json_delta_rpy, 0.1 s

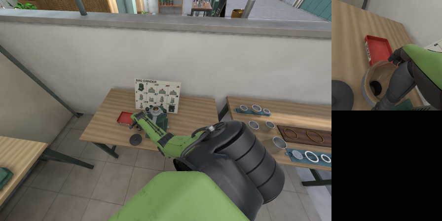R 609 -161 105, 0 0 -100, 100 -1 0, 96, tips 15 -17 120, 21 111 121, 3 112 122, -13 112 118. Base. Head -40 53. Camera 107 -48 893, 46 -38 -80, -64 -77 0

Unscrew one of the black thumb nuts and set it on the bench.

{"arm": {"position": {"x": 0.1, "y": 0.0, "z": 3.4}}}
